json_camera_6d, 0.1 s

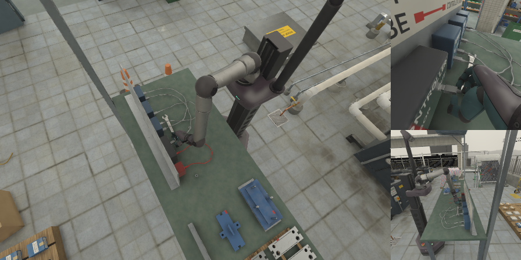R -139 79 1273, -48 53 70, -43 -84 34, 9, tips 18 30 106, 18 64 108, 6 44 74, -10 40 67, -22 40 58. Base. Camera 1227, 5 -43 -90
{"arm": {"position": [-0.139, 0.079, 1.273], "rotation": [-0.768, 0.138, -0.625, -0.429, -0.836, 0.342], "gripper": 0.009, "thumb": [0.018, 0.030, 0.106], "index": [0.018, 0.064, 0.108], "middle": [0.006, 0.044, 0.074], "ring": [-0.010, 0.040, 0.067], "little": [-0.022, 0.040, 0.058]}, "base": [0.000, 0.000, 0.000]}

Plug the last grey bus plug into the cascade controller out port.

{"arm": {"position": [-0.131, 0.075, 1.276], "rotation": [-0.788, 0.102, -0.607, -0.381, -0.855, 0.352], "gripper": 0.009, "thumb": [0.018, 0.029, 0.106], "index": [0.018, 0.063, 0.108], "middle": [0.006, 0.044, 0.074], "ring": [-0.010, 0.040, 0.067], "little": [-0.021, 0.039, 0.059]}, "base": [0.000, 0.000, 0.000]}
